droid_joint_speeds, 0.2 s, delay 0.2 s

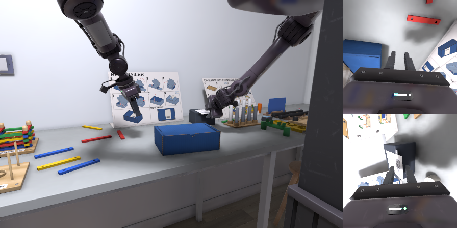R joints 56 19 -120 55 15 -43 22, 666 -159 80, 86 -8 -50, -50 4 -87, 30. L joints 47 45 -63 68 -58 -7 14, 561 244 129, 19 -34 -92, 98 12 15, 24. Torso joints 940. Base. Camera -305 394 302, 92 -33 -21, -33 -94 1

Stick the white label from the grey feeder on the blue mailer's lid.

[0.01, 0.00, 0.02, 0.00, -0.02, 0.01, 0.00, 1.00, -0.14, 0.01, 0.03, 0.39, -0.16, 0.08, 0.16, 0.82, 0.000, 0.000, 0.000, 0.00]
